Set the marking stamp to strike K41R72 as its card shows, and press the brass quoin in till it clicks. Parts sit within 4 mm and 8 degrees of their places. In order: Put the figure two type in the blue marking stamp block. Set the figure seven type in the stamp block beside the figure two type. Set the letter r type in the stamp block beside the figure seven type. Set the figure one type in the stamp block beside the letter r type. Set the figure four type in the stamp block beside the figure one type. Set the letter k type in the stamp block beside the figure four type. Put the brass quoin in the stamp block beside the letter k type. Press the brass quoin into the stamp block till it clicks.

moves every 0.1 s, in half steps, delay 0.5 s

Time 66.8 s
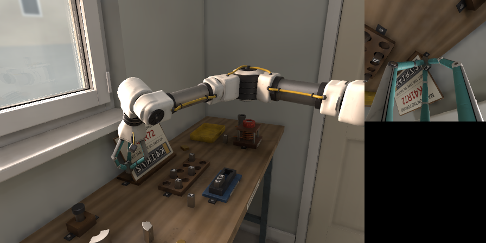C519 R456599434476591534408468522016t500489698i514508699m486508699e555535446

R672498509491418496500i483495494m517495495e691512561
R671498511490418501500e699516544
R669498510491418503500m517496495e707514528
R660498509493422507500i484496494
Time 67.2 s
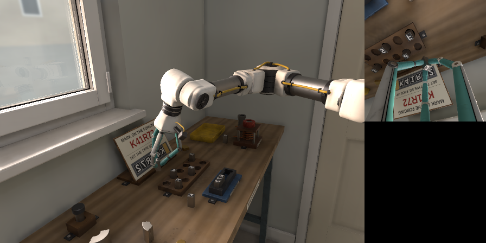C519 R482598436472595517405475483016t500489698i514508699m486508699e579535465

R647504507493428510500
R619516505496442509500i483496494m516496494
R589530504497456508500
R553534500497472505500
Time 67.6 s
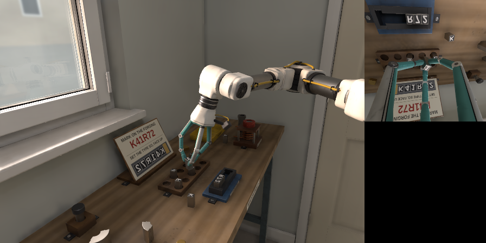C519 R508598437470595499421475445016t500489699i514508699m486508699e608536476

R527532499t500504498m516496495
R511520498
Rt500504499
Ri483496494
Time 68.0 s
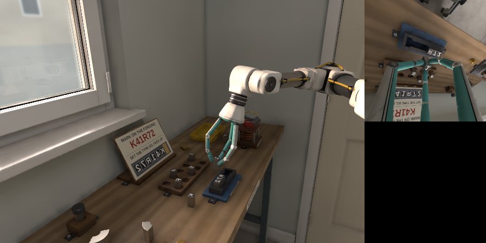C519 R531600437468593485448469421016t500489698i514508699m486508699e638539477

hold
hold
R499500494t500503499
R497504493
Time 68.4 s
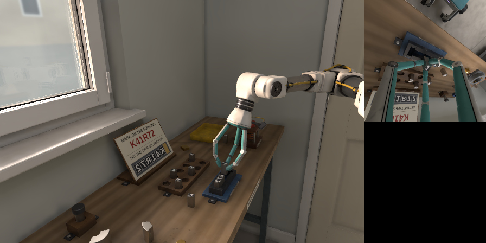C519 R536605437468593480456467417016t500489698i514508699m486508699e647541475

R496510492503502499500
R494514491
R497520491
R497522493
R500526493
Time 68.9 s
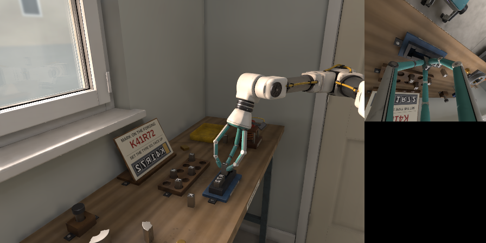C519 R536605437468593480456467417016t500489699i514508699m486508699e647541475

R499526494t500502499i487497495m512497496
R498520492t500501500i495499499m504499499
R497512491t500499500i501500500m499500500
Rt500499500i501501500m499501500
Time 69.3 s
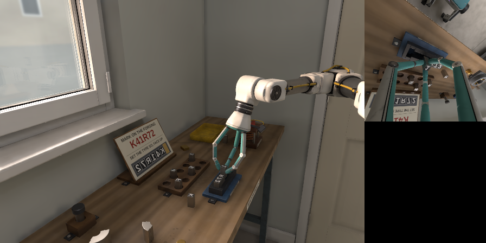C519 R535607436468593481455468417016t500489699i514508699m486508699e646542476

Rt500498500i502501500m499501500
Rt500498500i503502501m499502500
Rt500493500i506504501m496503500
Rt500493501i507505502m496503500
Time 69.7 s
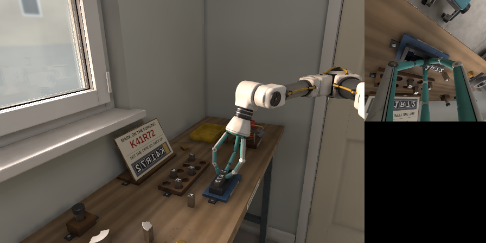C519 R535612436468593482455468417017t500489699i515509699m486508699e645543476

Rt500494501i508505502m498502500
Ri507503502m501500500
Ri507503502m501499500
R502494497t500499500i507502502
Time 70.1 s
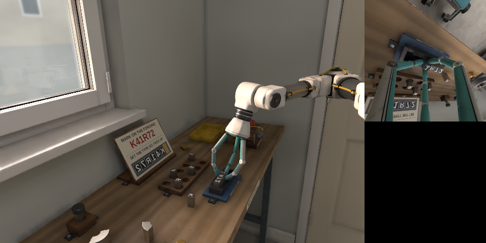C519 R535612435468593482455468417020t500486699i515508698m483509699e645543476

R502482497i507502502
R502464504498502499500t500498500i508502501m499501500
R502446516498506496500i503500500
R505444542498514492500i497498499
R511458573496524485500i494497499
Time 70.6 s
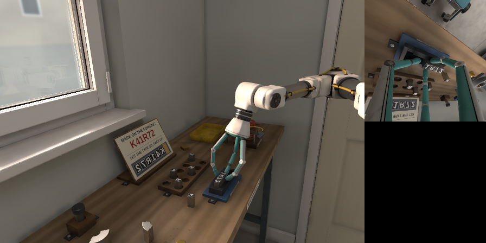C519 R534612435468593482455468417031t500479700i519512699m481511699e645543476

R517476608495536479500
R520488636493544474500
R523492655496550471500e492490502
R523494663497554469500e483488503
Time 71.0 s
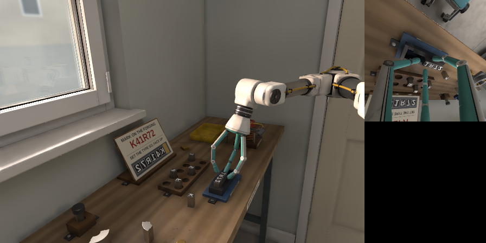C519 R535608436468593481454468417038t500477700i527515700m480512699e645542476

R526496666498556470500e478488504
R526496666500558471500
R527496668503558471500
R526496666505558472500
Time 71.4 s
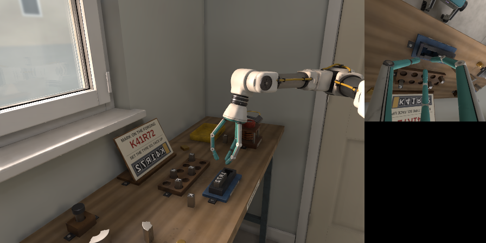C519 R537604451475595483438471427035t500477700i521512699m480512699e646540476

R526496666507556471500
R527498665507556471500
R523500655508554474500e413494504
R521508637510548478500e418492500
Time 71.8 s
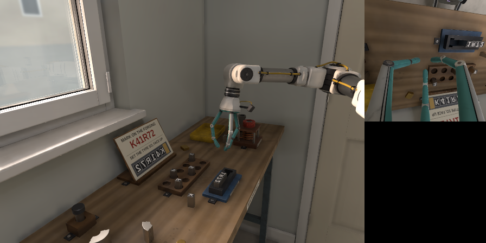C519 R541603478486598487415481450034t500477700i521512699m480512699e643539476

R517514608509538482500
R513518574509526487500
R508518542507516493500
R505512518
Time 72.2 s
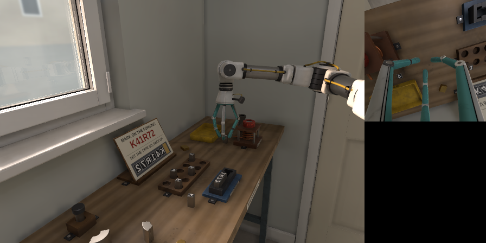C519 R546603505498600491402496479034t500477700i521512699m480512699e633538478

hold
hold
hold
hold
